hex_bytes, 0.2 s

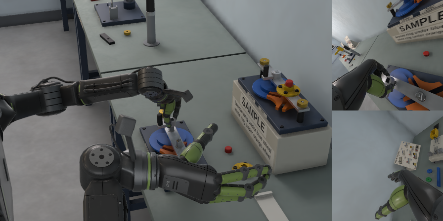R 109 544 719, 75 -4 66, 65 21 -73, 96, tips 15 -12 123, 21 106 124, 4 106 125, -13 107 122, -28 104 102. L 5 924 1372, -2 100 6, -43 5 -90, 11, tips 16 -30 124, 16 -66 125, 6 -45 63, -10 -43 56, -22 -42 51. Base. Camera 1027, -1 54 84, 100 1 0

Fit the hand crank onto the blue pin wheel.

80080080080080080000080080080080080080080080080080080080080080080080180583C81A7E9800FFF800800800800800800800800800800800800800800800800800800
